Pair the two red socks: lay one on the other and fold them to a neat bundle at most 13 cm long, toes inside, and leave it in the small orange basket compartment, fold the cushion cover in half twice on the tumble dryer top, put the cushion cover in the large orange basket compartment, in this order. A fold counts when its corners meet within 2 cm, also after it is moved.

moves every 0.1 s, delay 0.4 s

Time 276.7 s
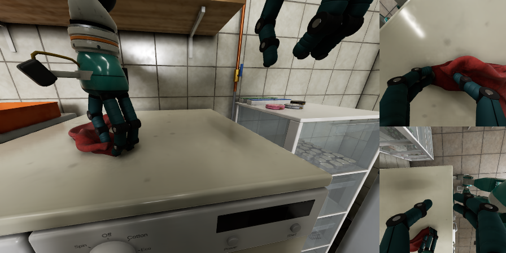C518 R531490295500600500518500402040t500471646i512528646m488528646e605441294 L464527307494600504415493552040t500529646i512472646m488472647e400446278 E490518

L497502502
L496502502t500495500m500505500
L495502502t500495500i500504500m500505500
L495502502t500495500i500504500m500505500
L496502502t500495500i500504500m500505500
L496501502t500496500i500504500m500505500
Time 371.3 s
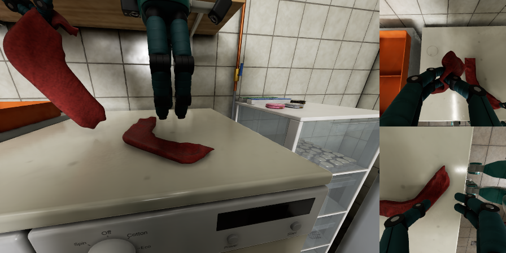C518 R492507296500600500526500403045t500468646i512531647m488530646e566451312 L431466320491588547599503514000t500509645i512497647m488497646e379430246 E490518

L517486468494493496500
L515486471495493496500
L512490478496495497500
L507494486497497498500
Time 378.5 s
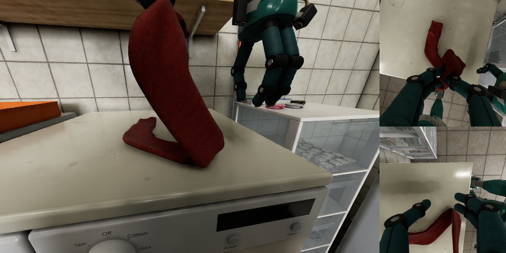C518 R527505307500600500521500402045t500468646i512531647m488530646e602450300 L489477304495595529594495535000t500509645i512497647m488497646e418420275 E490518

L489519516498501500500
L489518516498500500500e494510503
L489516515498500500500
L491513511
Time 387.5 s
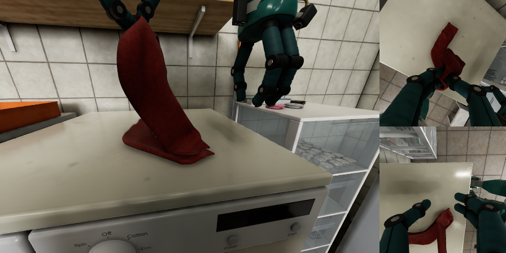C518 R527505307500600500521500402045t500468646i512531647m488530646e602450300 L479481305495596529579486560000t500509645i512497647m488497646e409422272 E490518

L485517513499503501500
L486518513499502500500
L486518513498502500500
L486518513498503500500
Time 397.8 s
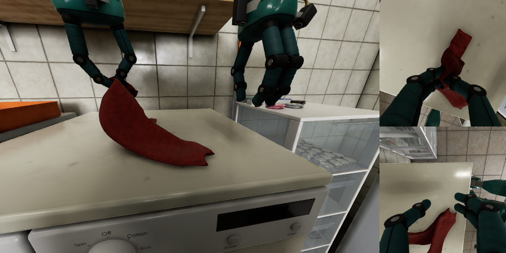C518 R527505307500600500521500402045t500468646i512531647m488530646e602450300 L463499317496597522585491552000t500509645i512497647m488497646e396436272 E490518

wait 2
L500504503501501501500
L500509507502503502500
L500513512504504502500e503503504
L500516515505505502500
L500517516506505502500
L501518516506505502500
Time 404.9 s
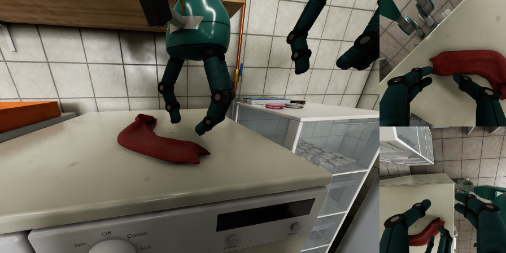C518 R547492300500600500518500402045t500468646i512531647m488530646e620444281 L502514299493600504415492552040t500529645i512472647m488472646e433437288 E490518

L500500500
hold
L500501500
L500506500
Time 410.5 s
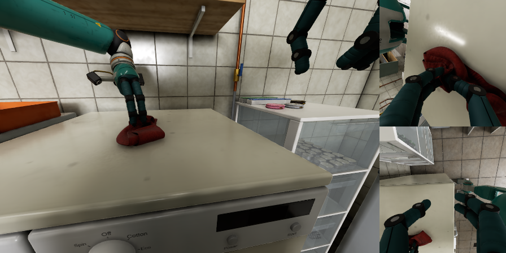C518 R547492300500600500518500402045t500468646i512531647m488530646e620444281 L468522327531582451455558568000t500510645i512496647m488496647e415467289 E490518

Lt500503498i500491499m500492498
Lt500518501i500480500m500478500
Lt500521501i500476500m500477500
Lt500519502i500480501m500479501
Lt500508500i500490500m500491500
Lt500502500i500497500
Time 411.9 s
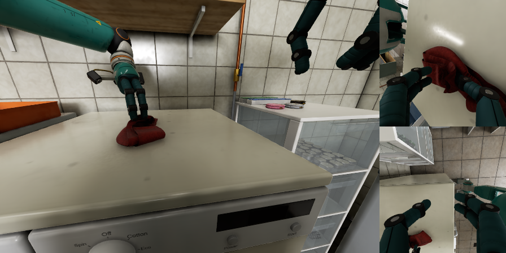C518 R547492300500600500518500402045t500468646i512531647m488530646e620444281 L467521328529584454454554570041t500529645i512471646m488471647e414465289 E490518

L500495509514508505500
L501496509514509505500
L500496509514509505500
L501495509514509505500
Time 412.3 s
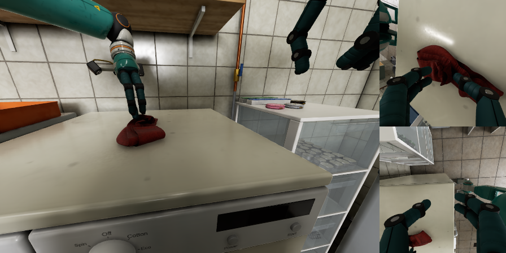C518 R547492300500600500518500402045t500468646i512531647m488530646e620444281 L466517333520592467455539581041t500529645i512471646m488471647e414459288 E490518

L501494509514509505500
L501494509514509505500
L500495508513509505500
L500496508512508505500
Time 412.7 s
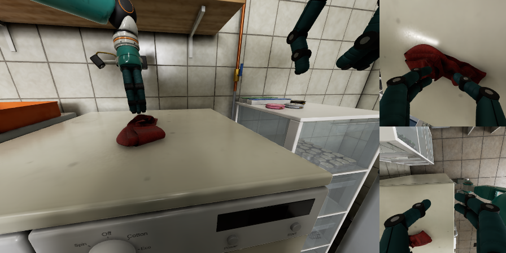C518 R547492300500600500518500402045t500468646i512531647m488530646e620444281 L465515338510598485465517592041t500529645i512471646m488471647e413454287 E490518

L500496508512507504500
L500497506509505503500
L500499503506504502500e500493499
hold
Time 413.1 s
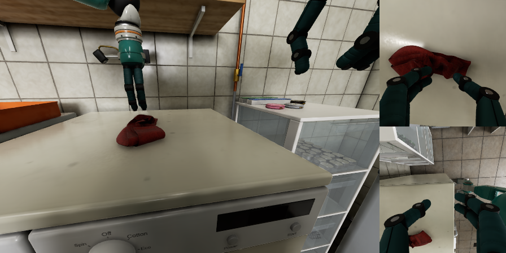C518 R547492300500600500518500402045t500468646i512531647m488530646e620444281 L466513342501600505478495597041t500529645i512471646m488471647e411450286 E490518

hold
hold
hold
L500505501499499500500
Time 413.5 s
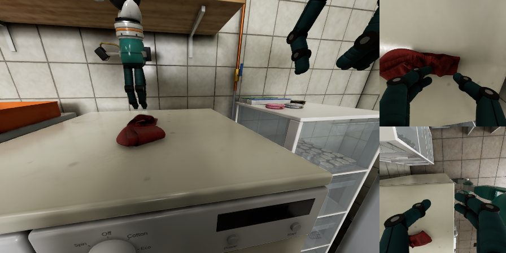C518 R547492300500600500518500402045t500468646i512531647m488530646e620444281 L466511345498598517486483598041t500529645i512471646m488471647e410448285 E490518

L501510502498499500500
L503517504497499500500
L503520505497499500500
L501518506497499499500
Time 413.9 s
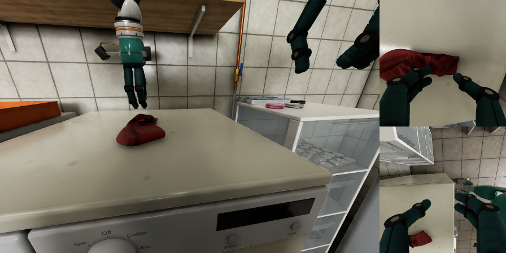C518 R547492300500600500518500402045t500468646i512531647m488530646e620444281 L466512345498599517486483598041t500529645i512471646m488471647e410448285 E490518

L500514506498499499500
L499510507499498500500
L499508508499498500500
L497504510
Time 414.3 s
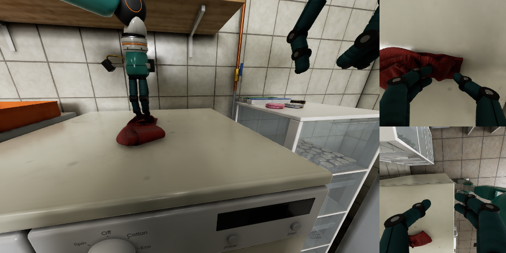C518 R547492300500600500518500402045t500468646i512531647m488530646e620444281 L466520346498599512484488598041t500529645i512471646m488471647e414453287 E490518

L496502511500499500500
L496501512
L496500512500499500500
L496500512500498500500
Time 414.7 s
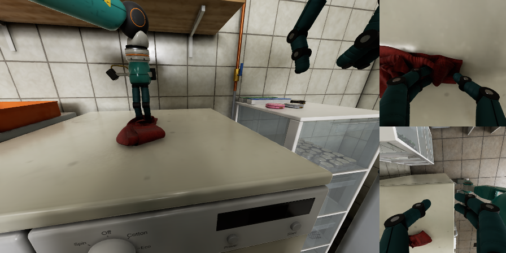C518 R547492300500600500518500402045t500468646i512531647m488530646e620444281 L466523350498599510482490598041t500529645i512471646m488471647e416456289 E490518

L496500512
L496500512
L497499512
L498496510501500500500
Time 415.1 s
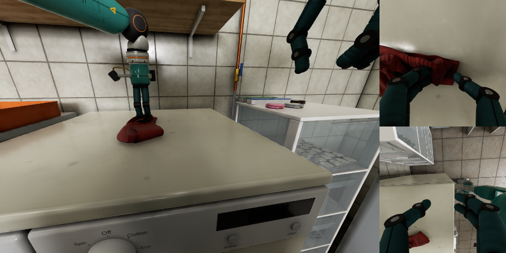C518 R547492300500600500518500402045t500468646i512531647m488530646e620444281 L464523355498599510480490597041t500529645i512471646m488471647e419457290 E490518

L498492506502501500500
L500486501502502500500
L501483496503502501500
L503485488502503501500
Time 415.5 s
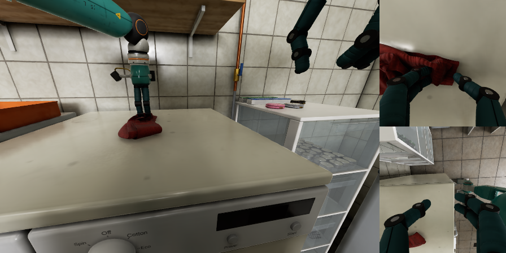C518 R547492300500600500518500402045t500468646i512531647m488530646e620444281 L462523360498599510479490597041t500529645i512471646m488471647e423458291 E490518

L504490482501503500500
L505492482500503500500
L504493487
L502496493
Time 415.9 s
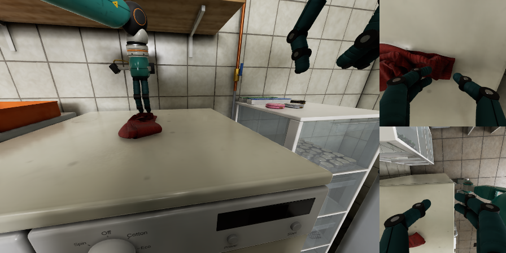C518 R547492300500600500518500402045t500468646i512531647m488530646e620444281 L463516358497599514483486598041t500529645i512471646m488471647e420454290 E490518

hold
hold
hold
L499502504498501500500
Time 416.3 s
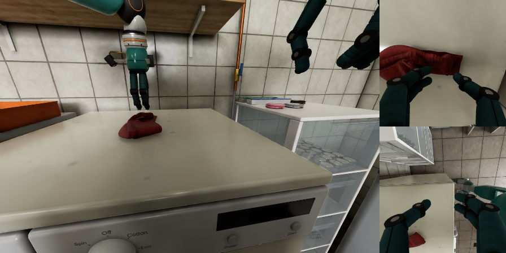C518 R547492300500600500518500402045t500468646i512531647m488530646e620444281 L465514353498599514486486598041t500529645i512471646m488471647e416451288 E490518

L498505510496502499500
L497510517493503499500
L496514521491504499500
L497518519492504499500
L497521514494502499500
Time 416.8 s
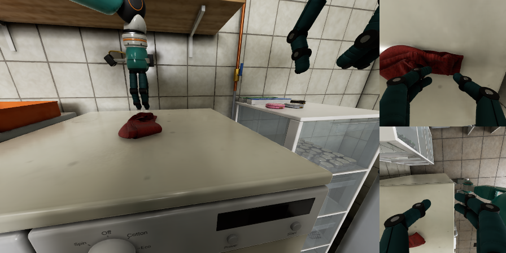C518 R547492300500600500518500402045t500468646i512531647m488530646e620444282 L464514354498599512487488598041t500529645i512471646m488471647e418453289 E490518

L497520507497501500500
L499517503
L499511501
L500506501
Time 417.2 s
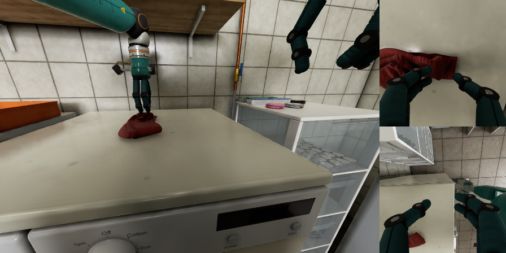C518 R547492300500600500518500402045t500468646i512531647m488530646e620444281 L463521361500600499492501600041t500529645i512471646m488471647e433461293 E490518

L500506501i500501501
hold
hold
Li500500502
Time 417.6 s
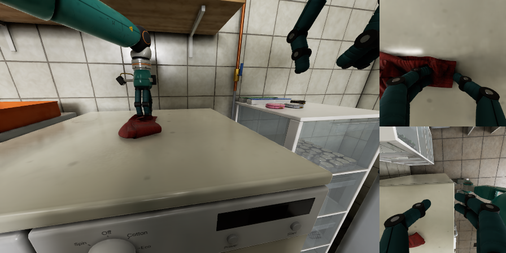C518 R547492300500600500518500402045t500468646i512531647m488530646e620444282 L462526362500600497492503600040t500529645i512472646m488472646e436464294 E490518

Lt500499500i500499502m500500501
L500505500t500495500i500504501m500504500
L500504499m500505500
L500504498t500495500i500504501m500505500
L500504498t500495500i500504501m500505500
L500504497t500495500i500504501m500504500
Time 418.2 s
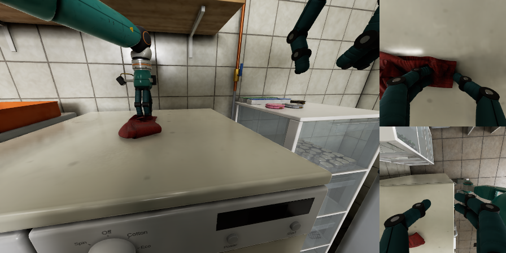C518 R547492300500600500518500402045t500468646i512531647m488530646e620444282 L462526362500600497492503600039t500528645i512472646m488472647e435463294 E490518

L500504497t500495500i500504501m500504500
L500504497t500495500i500503501m500504500
L500504497t500495500i500503501m500504501
L500504497t500495500i500503501m500504501
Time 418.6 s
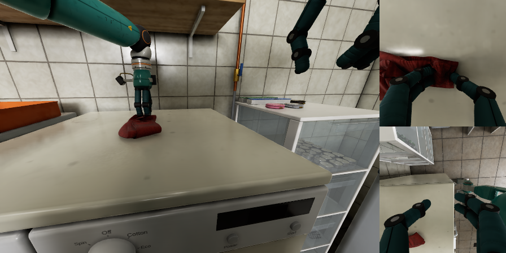C518 R547492300500600500518500402045t500468646i512531647m488530646e620444282 L463526361500600497492503600028t500522645i512477646m488478646e433463294 E490518

L500504496t500495500i500503501m500504500
L500504496t500495500i500503501m500505500
L500503496t500495500i500502501m500504500
L500503497t500495500i500502502m500504501
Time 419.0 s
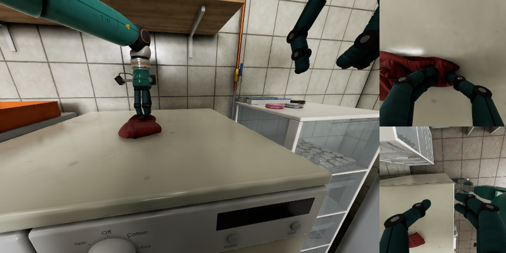C518 R547492300500600500518500402045t500468646i512531647m488530646e620444282 L463526359500600497492503600016t500516646i512483645m488483646e430462293 E490518

Lt500494500i500502502m500504501
Lt500493499i500502501m500504500
Lt500498499i500503501m500506500
L500502499501499500500i500504500m500506499
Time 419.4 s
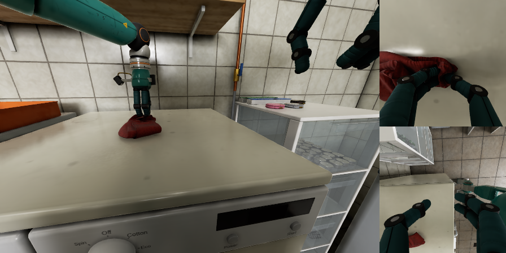C518 R547492300500600500518500402045t500468646i512531647m488530646e620444282 L463526357500600498492502600006t500512646i512489645m488489646e428462293 E490518

L500497498503498500500m500502499
L500489495507497501500i500505500
L500480490510495501500i500505500
L501475484511494501500i500506500
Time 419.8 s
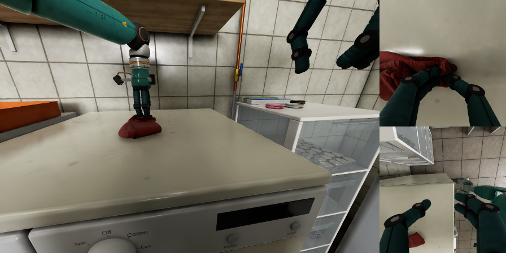C518 R547492300500600500518500402045t500468646i512531647m488530646e620444282 L463526357500600498492502600004t500512647i512490646m488491647e427461292 E490518

L502476478511494501500i500506500
L502480475510494502500t500491496i500506497m500505498
L502484472509494502500t500480490i500514492m500514494e481478486
L504488470509494502500t500471484i500521488m500521490
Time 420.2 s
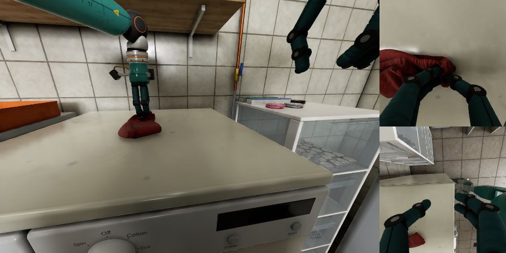C518 R547492300500600500518500402045t500468646i512531647m488530646e620444281 L463520354498600509487490599003t500512647i512493647m488491647e416454288 E490518

L505490469509494502500t500470482i500523487m500521489
L507496469509494503500
L510499470510494503500
L512504470509494503500
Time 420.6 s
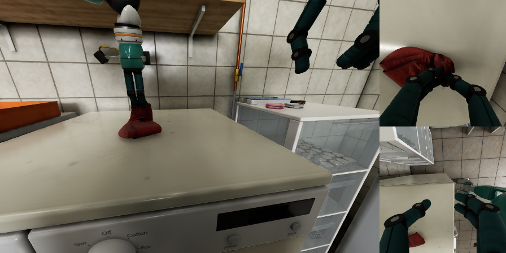C518 R547492300500600500518500402045t500468646i512531647m488530646e620444281 L464512344494597525478474594000t500510646i512495647m488493646e407445282 E490518

L513508472508493503500
L513514476506492503500
L511518481504492502500
L507517487502493501500
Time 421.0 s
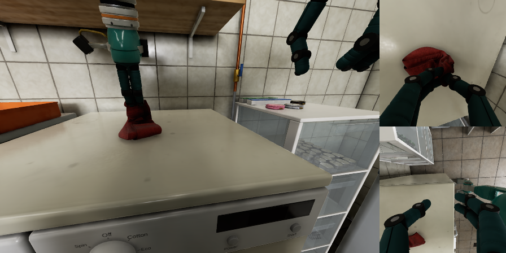C518 R547493300500600500518500402045t500468646i512531647m488530646e620444281 L467510330488591539472459587000t500510646i512495647m488494646e406442280 E490518

L503513492501495501500e511503506
L501508496500497500500
hold
hold
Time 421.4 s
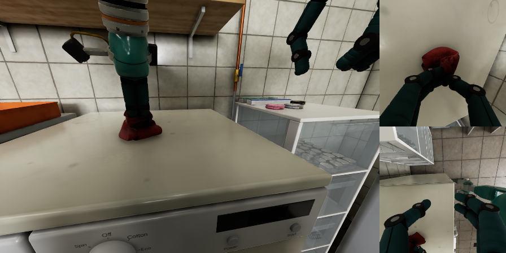C518 R547493300500600500518500402045t500468646i512531647m488530646e620444281 L472516321480587545464450579000t500510646i512495647m488494646e413444284 E490518

hold
hold
Lt500473483i500521488m500519490
Lt500484490i500510493m500509495
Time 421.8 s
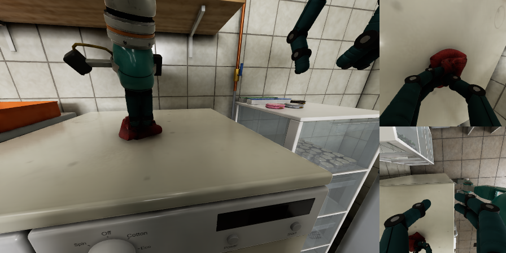C518 R547492300500600500518500402045t500468646i512531647m488530646e620444281 L473518319478587545461450577000t500510646i512495647m488494646e414444285 E490518

Lt500504498i500491499m500491500
Lt500517500i500479500m500480501
Lt500520501i500478501m500478501
Lt500517501i500482501
Lt500507500i500493500m500493500
Lt500501500m500499500
L501500499i500501500
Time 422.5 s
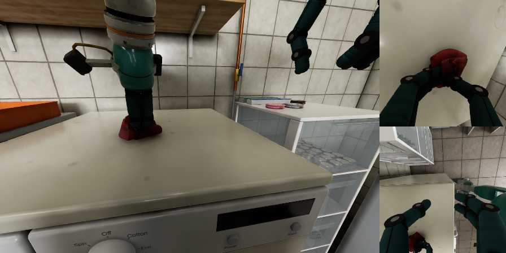C518 R547492300500600500518500402045t500468646i512531647m488530646e620444281 L473518319478587545461450578018t500518645i512484646m488483646e414444285 E490518

L502498498498500500500
L503495496496500499500
L504492493495501497500
L504490491494503496500
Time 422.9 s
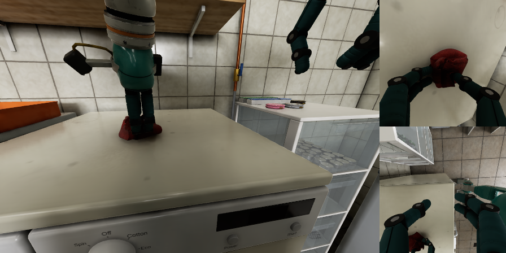C518 R547492300500600500518500402045t500468646i512531647m488530646e620444281 L473518319478587545461450577040t500529645i512472647m488472646e414444285 E490518

L502492493495507497500
L500494498497511499500
L499496501499515500500
L498497503500517500500
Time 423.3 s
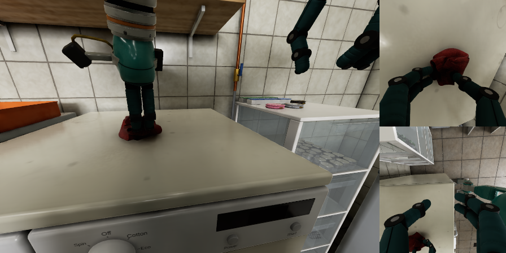C518 R547492300500600500518500402045t500468646i512531647m488530646e620444281 L474516317481590540461456581038t500528645i512473647m488473646e413442284 E490518

L497498503501518499500
L497498504501518499500e482500490
L497498504501518500500e484498490
L497498504501518500500
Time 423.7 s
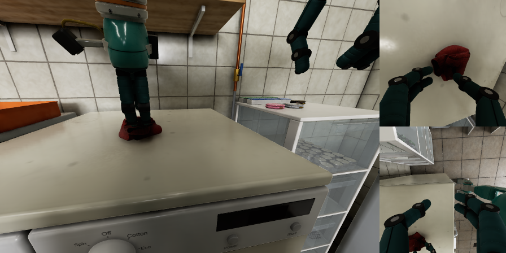C518 R547492300500600500518500402045t500468646i512531647m488530646e620444281 L475513316490592539476460588038t500528645i512473647m488473646e407442281 E490518

L497499504501518500500
L497498504502518500500
L497498504502518500500
L497498504501518500500
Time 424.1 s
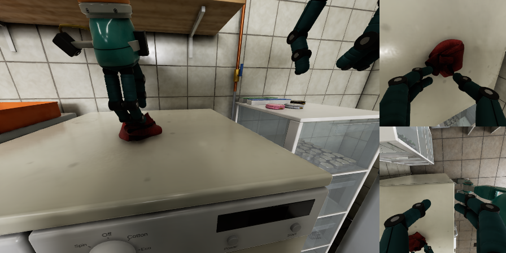C518 R547493300500600500518500402045t500468646i512531647m488530646e620444281 L474513318501591541501459591038t500528645i512473647m488473646e400443277 E490518

L498497505501517500500
L498497505501517500500
L497497505500517501500e493499493
L497497506498517502500e496499496
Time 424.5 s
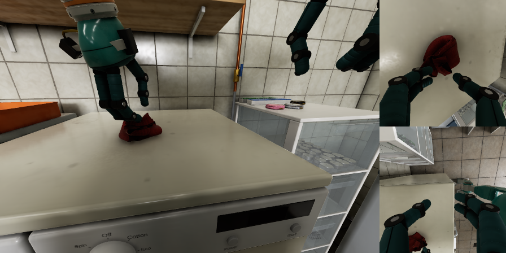C518 R547493300500600500518500402045t500468646i512531647m488530646e620444281 L473512319512590541526457587038t500528645i512473647m488473646e394444273 E490518

L498496507496516505500e503498502
L498496508494515507500e508496506
L498495508494515508500
L498496508494515508500
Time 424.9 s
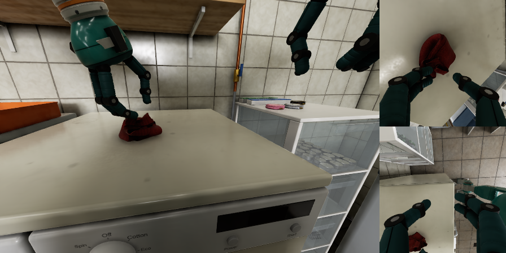C518 R547492300500600500518500402045t500468646i512531647m488530646e620444281 L472511322522591536548458577038t500528645i512473647m488473646e391444270 E490518

L499495508493514508500
L499495508493514509500
L498495509493514509500
L498495508493514509500
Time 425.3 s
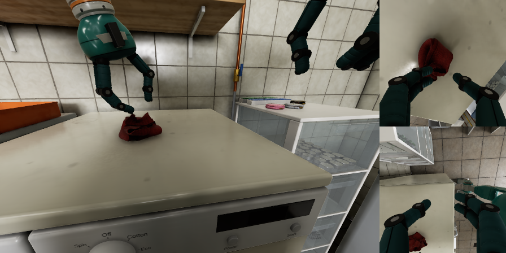C518 R547492300500600500518500402045t500468646i512531647m488530646e620444281 L470509325519595523568470567038t500528645i512473647m488473646e395443274 E490518

L499496507494514508500
L499496507495512507500
L499497505496509505500
L499498503497506504500
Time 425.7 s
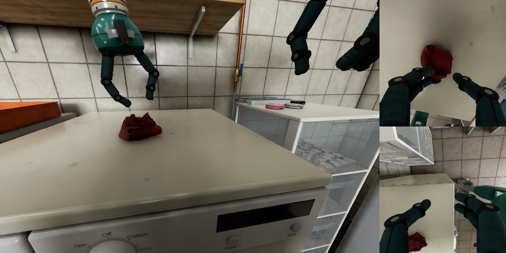C518 R547492300500600500518500402045t500468646i512531647m488530646e620444281 L469507328510599509584487553038t500528645i512473647m488473646e404443279 E490518

hold
hold
L500502500
L500507500
